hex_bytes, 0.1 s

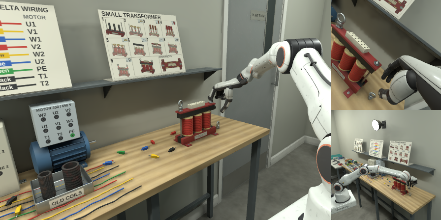R 284 326 1139, -18 98 13, -78 -22 59, 32, tips 22 40 177, 34 93 178, 9 93 178, -14 57 94, -30 56 85. Camera 1300, -1 27 96, 100 4 0

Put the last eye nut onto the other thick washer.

7FD7E4887800800800C3E800800800800800800800800800800800800800800800
